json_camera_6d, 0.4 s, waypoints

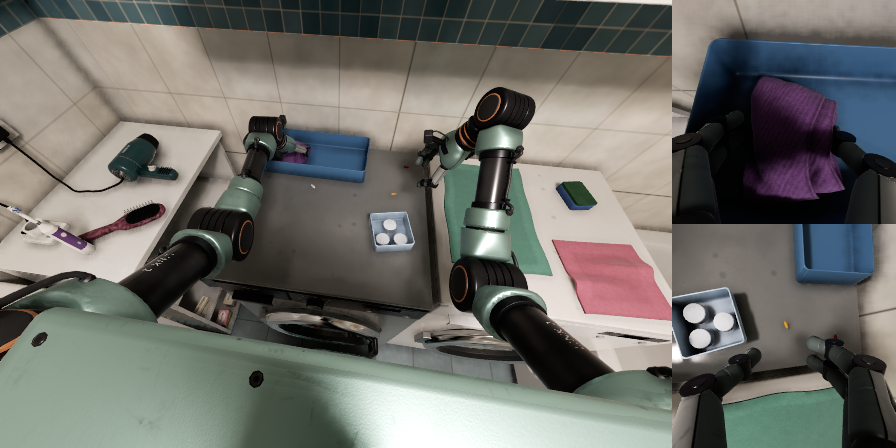R 232 -139 658, -30 27 91, 17 -93 33, 50, tips 0 -34 145, 12 33 147, -12 33 147. L -158 -255 872, 10 -5 99, 99 15 -9, 88, tips 0 53 145, 12 -52 146, -12 -52 147. Base. Head 9 57. Camera 1482, 0 -54 -84
{"right": {"position": [0.232, -0.139, 0.658], "rotation": [-0.938, -0.252, -0.237, 0.165, -0.929, 0.332], "gripper": 0.050, "thumb": [0.000, -0.034, 0.145], "index": [0.012, 0.033, 0.147], "middle": [-0.012, 0.033, 0.147]}, "left": {"position": [-0.158, -0.255, 0.872], "rotation": [0.140, -0.988, -0.063, 0.985, 0.146, -0.090], "gripper": 0.088, "thumb": [0.000, 0.053, 0.145], "index": [0.012, -0.052, 0.146], "middle": [-0.012, -0.052, 0.147]}, "base": [0.000, 0.000, 0.000], "head": [0.149, 1.001]}

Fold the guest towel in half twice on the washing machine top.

{"right": {"position": [0.232, -0.139, 0.658], "rotation": [-0.938, -0.252, -0.237, 0.165, -0.929, 0.332], "gripper": 0.050, "thumb": [0.000, -0.034, 0.145], "index": [0.012, 0.034, 0.147], "middle": [-0.012, 0.033, 0.147]}, "left": {"position": [-0.164, -0.274, 0.783], "rotation": [0.140, -0.988, -0.063, 0.985, 0.146, -0.090], "gripper": 0.088, "thumb": [0.000, 0.053, 0.145], "index": [0.012, -0.052, 0.147], "middle": [-0.012, -0.052, 0.147]}, "base": [0.000, 0.000, 0.000], "head": [0.147, 1.000]}
